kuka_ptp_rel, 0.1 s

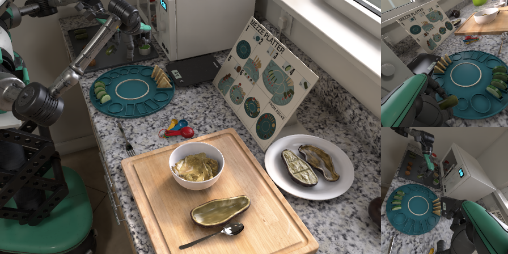R joints 130 68 -86 83 123 -95 -34, 472 -330 290, 0 0 -100, 50 87 -1, 29, tips 16 16 107, 16 78 108, 6 43 75, -10 41 66, -21 39 59. L joints 80 44 -57 114 81 -73 33, 466 21 108, -19 -23 -95, -79 62 1, 9, tips 16 -29 124, 16 -61 125, 7 -45 63, -10 -43 56, -22 -41 52. Torso joints 221. Base. Camera 211 -1401 973, 29 68 -67, 92 -39 0

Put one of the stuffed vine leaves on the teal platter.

R: PTP_REL {A1 0.02, A2 -0.04, A3 0.01, A4 -0.07, A5 0.00, A6 -0.04, A7 -0.01}
R: GRIP(29.0)
L: PTP_REL {A1 2.30, A2 -5.36, A3 -2.95, A4 -2.28, A5 -5.67, A6 -1.61, A7 8.84}
L: GRIP(0.0)
